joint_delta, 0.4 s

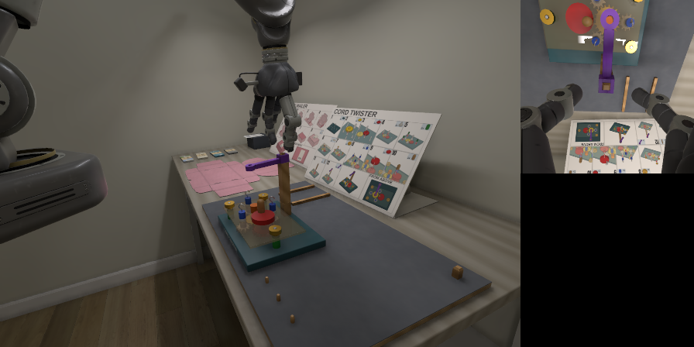R joints 19 21 -11 109 -9 58 -104, 511 -236 243, 3 1 -100, 58 82 3, 63, tips 0 -44 176, 30 125 157, 0 42 178, -30 124 158. Torso joints 805. Base. Camera -63 -547 374, 79 52 -32, 53 -85 -8

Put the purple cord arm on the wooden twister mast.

R483431495503443590502501t500499500i500500500m500500500r500501499 B500500500
